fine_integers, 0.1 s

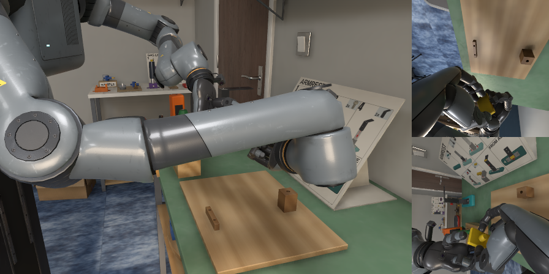R 508 -102 216, -70 70 14, 47 60 -65, 14, tips 17 25 107, 26 67 109, 6 45 64, -14 43 57. L 500 -86 225, 70 -70 -13, 43 27 86, 32, tips 17 -23 124, 26 -71 125, 6 -71 125, -13 -40 67. Camera 405 -678 400, 4 95 -32, 100 -4 -1
50769,-10201,21556,-9738,-10482,-636,1418,1678,2495,10746,2574,6653,10929,560,4473,6364,-1355,4284,5670,49956,-8553,22488,13521,10341,2010,3164,1681,-2257,12374,2566,-7063,12515,560,-7079,12458,-1311,-4026,6659

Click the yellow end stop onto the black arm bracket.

50767,-10199,21561,-9737,-10482,-637,37,1887,3250,10492,2471,5599,10461,560,4481,6364,-1342,4245,5669,50183,-8756,22411,13520,10346,2011,3199,1687,-2224,12379,2569,-7057,12517,560,-7098,12464,-1335,-4059,6612
